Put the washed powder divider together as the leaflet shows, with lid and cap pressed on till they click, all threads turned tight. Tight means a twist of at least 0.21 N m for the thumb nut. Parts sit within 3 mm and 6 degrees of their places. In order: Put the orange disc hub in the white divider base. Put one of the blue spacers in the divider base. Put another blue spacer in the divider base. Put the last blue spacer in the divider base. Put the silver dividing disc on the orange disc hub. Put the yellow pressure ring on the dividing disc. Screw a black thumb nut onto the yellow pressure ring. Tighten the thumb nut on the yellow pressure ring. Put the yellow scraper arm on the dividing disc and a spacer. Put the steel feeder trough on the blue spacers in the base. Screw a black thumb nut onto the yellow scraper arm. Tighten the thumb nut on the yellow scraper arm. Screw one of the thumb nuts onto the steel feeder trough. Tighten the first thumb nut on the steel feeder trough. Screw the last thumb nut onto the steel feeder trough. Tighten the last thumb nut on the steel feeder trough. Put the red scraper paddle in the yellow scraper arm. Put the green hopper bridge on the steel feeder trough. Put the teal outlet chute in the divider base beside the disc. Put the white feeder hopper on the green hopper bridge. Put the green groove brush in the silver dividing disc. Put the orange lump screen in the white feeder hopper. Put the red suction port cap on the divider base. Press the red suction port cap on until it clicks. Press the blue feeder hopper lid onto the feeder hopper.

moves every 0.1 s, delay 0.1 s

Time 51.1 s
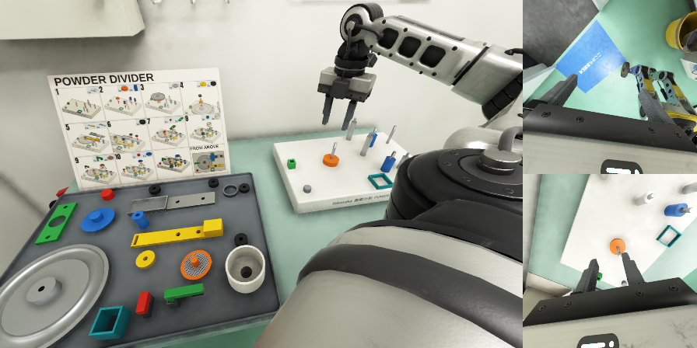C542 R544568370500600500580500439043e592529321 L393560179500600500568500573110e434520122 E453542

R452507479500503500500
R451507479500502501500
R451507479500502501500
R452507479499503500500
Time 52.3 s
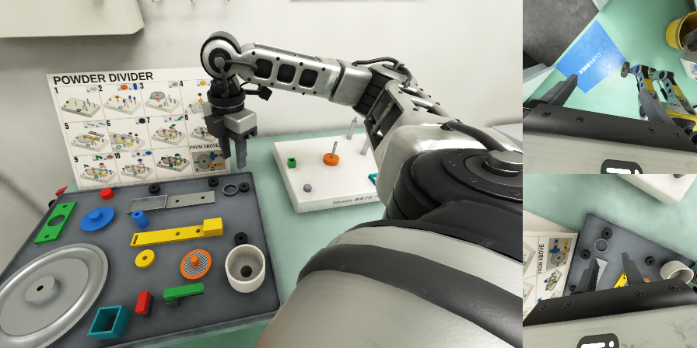C542 R479576343500600500572500430043e547537346 L393559179500600500568500573110e434520122 E453542

R452507479500502500500
R452507479500502501500
R452507479500503501500
R451507479
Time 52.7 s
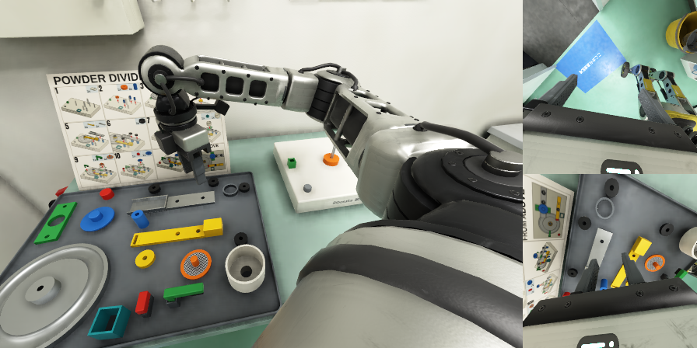C542 R458579334500600500569500428043e525539346 L393559179500600500568500573110e434520122 E453542

R453506480500502500500
R455506481
R462507483500502501500
R472510487
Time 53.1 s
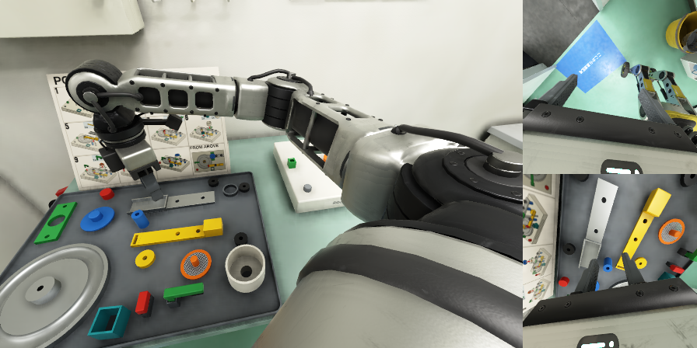C542 R438582325500600499567499426043e505540340 L393559179500600500568500573110e434520122 E453542

R482513492
R490516496
R496516499
R499512500
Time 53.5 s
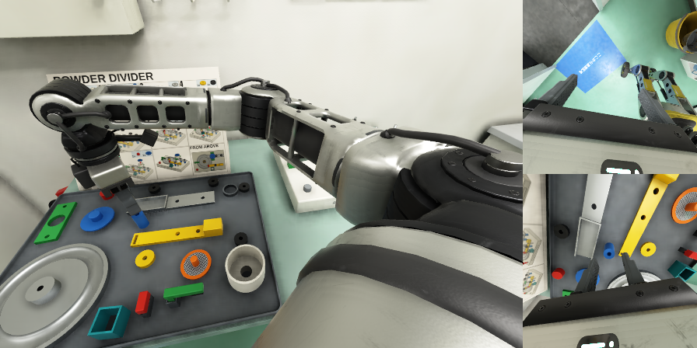C542 R431588322500600500566500425043e501542337 L393559179500600500568500573110e434520122 E453542

R500507500
hold
hold
hold
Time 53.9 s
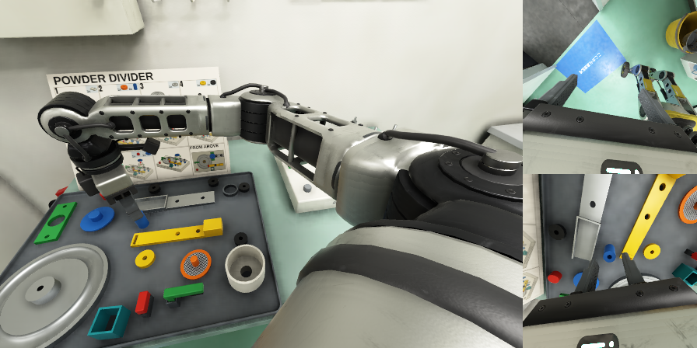C542 R431591322500600500566500425043e501543337 L393559179500600500568500573110e434520122 E453542

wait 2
R500504500
R500508501501500499500
R500513501
R500515500
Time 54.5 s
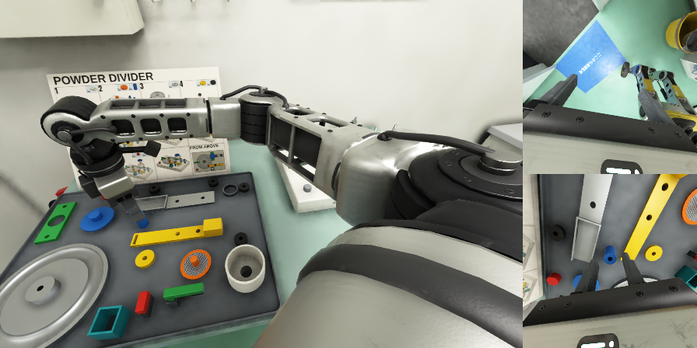C542 R430593322500600500566500425043e501544337 L393559179500600500568500573110e434520122 E453542

R500514499
R500511500
R500508500
R500505500
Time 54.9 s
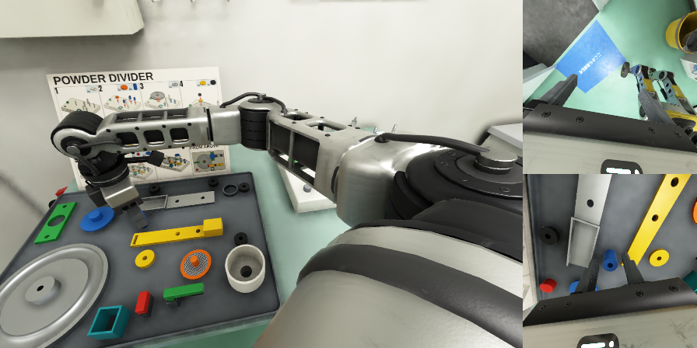C542 R430599322500600500566500425043e501547336 L393559179500600500568500573110e434520122 E453542

hold
hold
R500500500500500500460
R500500500500500500460
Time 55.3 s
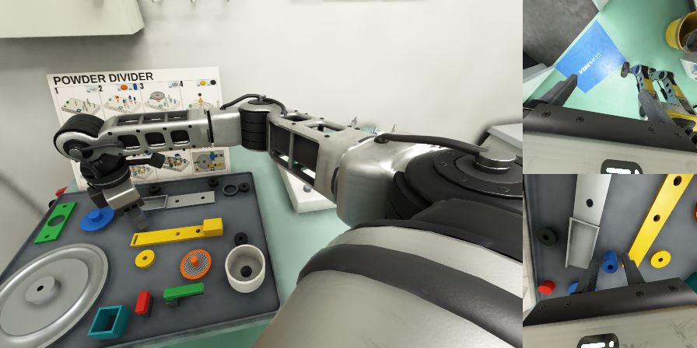C542 R430600322500600501566500425028e501547336 L393559179500600500568500573110e434520122 E453542

R500500500500500500472
hold
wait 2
R501491500
R503481501
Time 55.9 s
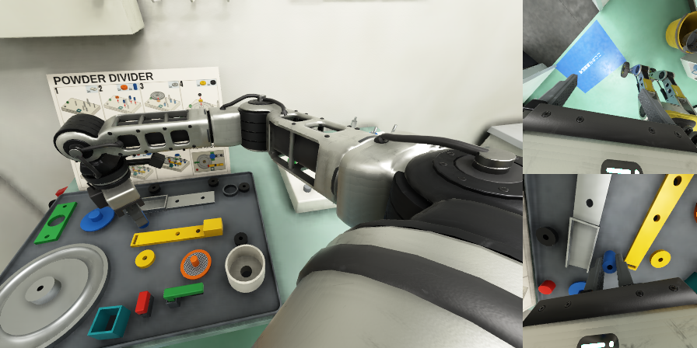C542 R431598322501600500566500425022e501546336 L393559179500600500568500573110e434520122 E453542

R509478504
R517480507
R529483512499500500500
R540486517
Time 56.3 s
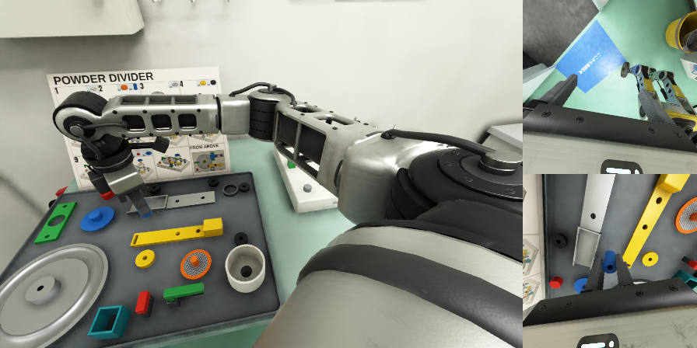C542 R438590325500600500566500425022e508543341 L393559179500600500568500573110e434520122 E453542

R547488520
R549488520
R549488520
R549488520
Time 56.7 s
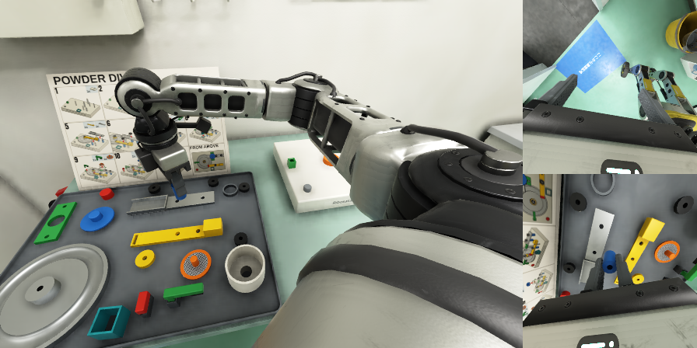C542 R459584334500600500566500425022e530541346 L393559179500600500568500573110e434520122 E453542

R549488520
R549488520
R549488521
R550488521
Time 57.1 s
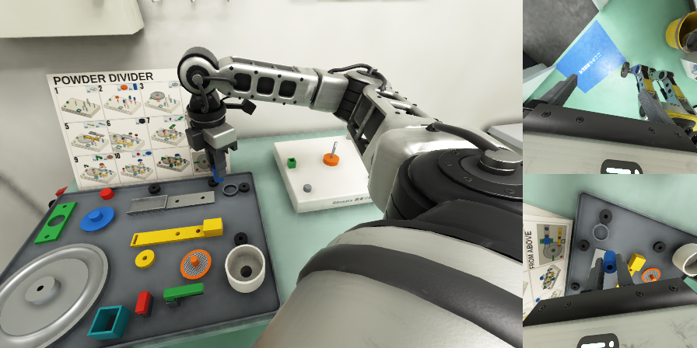C542 R481579343500600500566500425022e552538345 L393559179500600500568500573110e434520122 E453542

R550488520
R549488520
R548488520
R549488521500500500500
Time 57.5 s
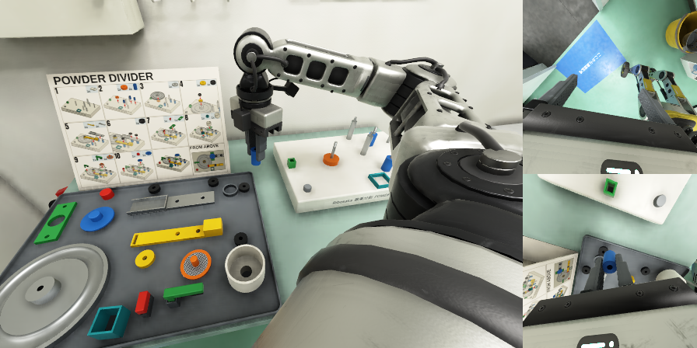C542 R503573352500600500566500425022e572534338 L393559179500600500568500573110e434520122 E453542

R550488521
R549488521
R549488520
R549488520
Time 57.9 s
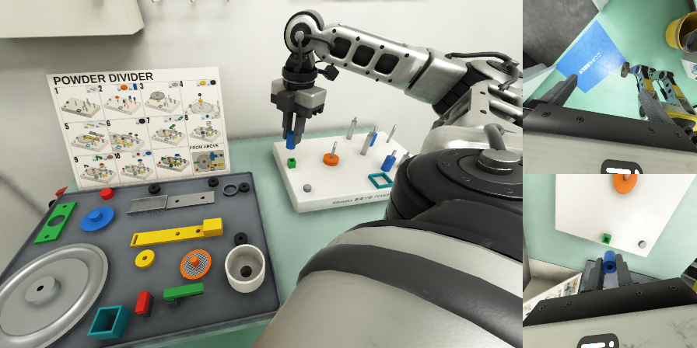C542 R525568360500600500566500425022e586530327 L393559179500600500568500573110e434520122 E453542

R549488521
R549489521
R550491521
R550493521e512499486
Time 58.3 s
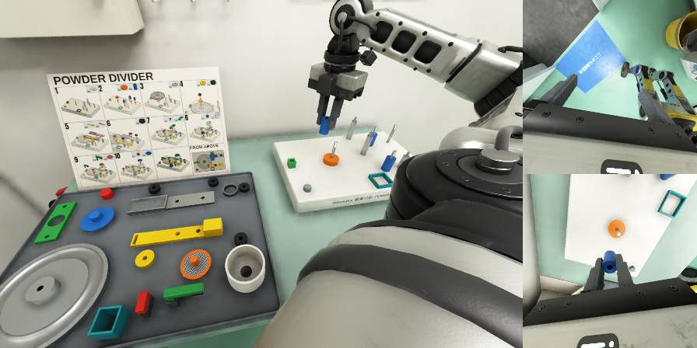C542 R547563370499600499566500425022e594528319 L393559179500600500568500573110e434520122 E453542

R550494521e508501490
R550496521e505499493
R551497521e503499496
R550498521
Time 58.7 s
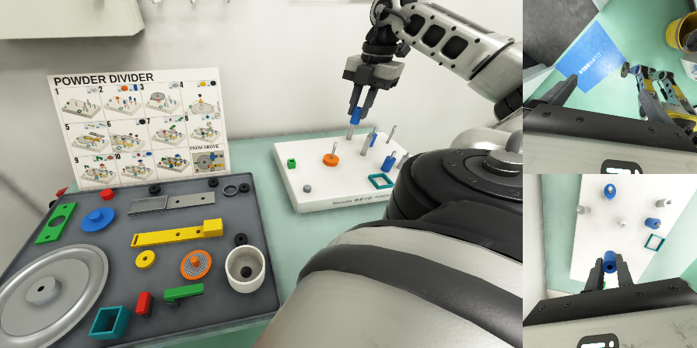C542 R569562379499600499566500425022e597528316 L393560179500600500568500573110e434520122 E453542

R550500521
R550502521
R547503521
R544505519
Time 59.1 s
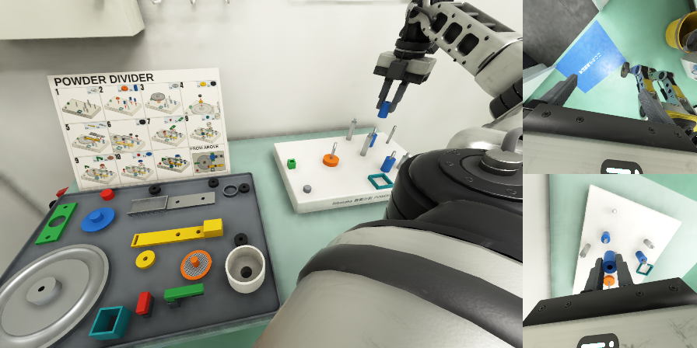C542 R591562387499600499566500425022e594528319 L393560179500600500568500573110e434520122 E453542

R535507516
R525510512
R514514507
R506517504
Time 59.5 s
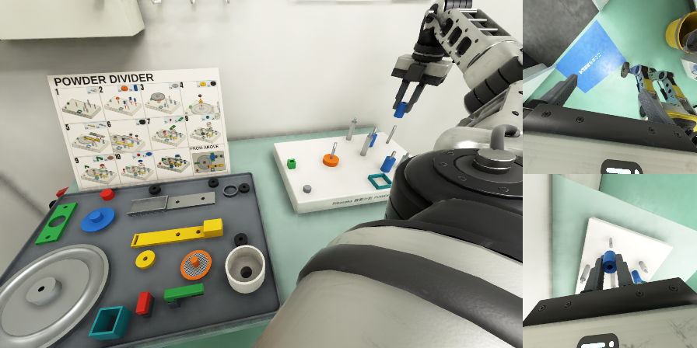C542 R603567392500600499566500425022e590529323 L393560179500600500568500573110e434520122 E453542

R502514502
R500509501
R500505500
hold
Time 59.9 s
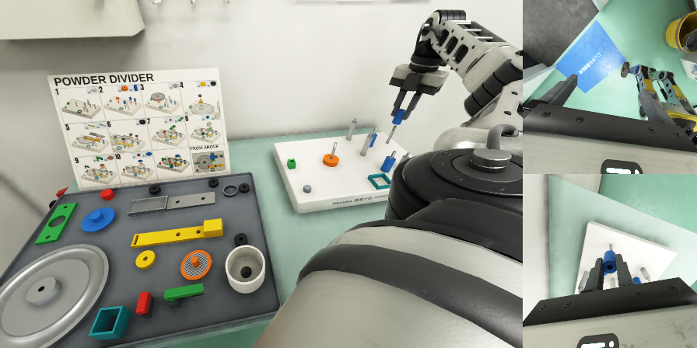C542 R603572393500600500566500425022e591529323 L393560179500600500568500573110e434520122 E453542

hold
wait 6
R500500499
R500500498501499500500
R500501498
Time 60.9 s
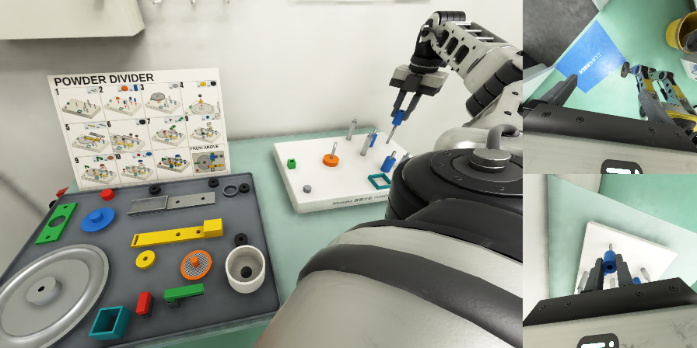C542 R603572392500600500567500425022e592528322 L393560179500600500568500573110e434520122 E453542

R500503499
R500505500
R500506500
R500506500
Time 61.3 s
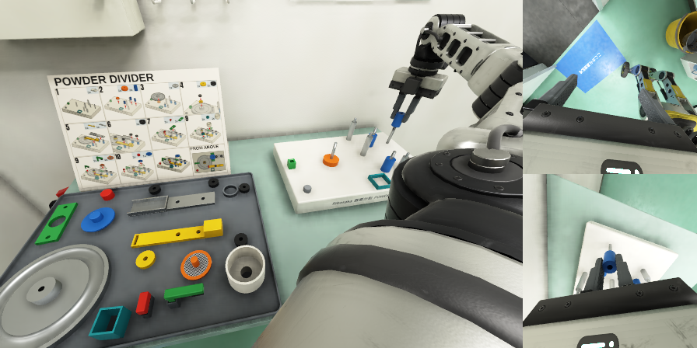C542 R603574392500600500567500426022e592528321 L393560179500600500568500573110e434520122 E453542

R500505500
R500505500
R500506500
R500506500
